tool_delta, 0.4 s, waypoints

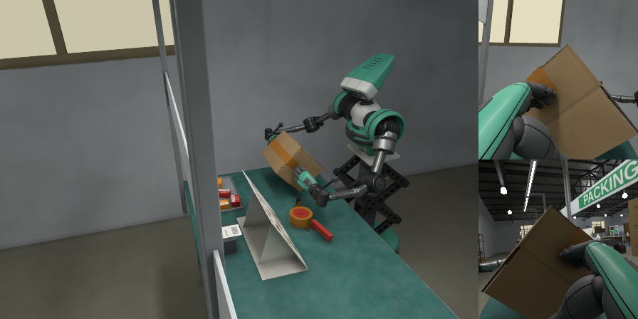R 226 870 1861, 55 42 -72, -41 -62 -67, 96, tips 15 -12 123, 21 106 124, 4 106 125, -12 106 122, -28 105 102. L 306 869 1512, 15 41 90, 68 62 -40, 96, tips 15 12 123, 21 -110 122, 5 -106 125, -13 -107 122, -28 -103 103. Base. Camera 1021, -2 45 89, 100 5 0

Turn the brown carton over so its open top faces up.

R531500509496536555500t500500500i500500501m500513498r500500500l500500500 L529500507504535444500t500501500i500504501m499490499l500499500
